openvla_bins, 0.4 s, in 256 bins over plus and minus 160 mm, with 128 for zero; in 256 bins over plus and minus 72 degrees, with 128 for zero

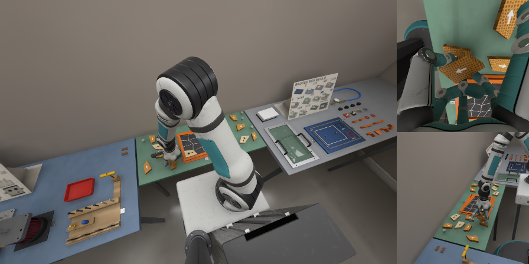R -157 172 847, -1 56 83, 57 -68 46, 41, tips 0 -37 146, 111 -36 130, 15 19 146, -14 20 146, 20 7 93. Base. Camera 867, 0 -56 -83

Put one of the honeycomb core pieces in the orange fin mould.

193 98 148 129 98 83 42 128 128 128 128 128 128 128 128 128 128 128 128 128 128 128 128 128 128
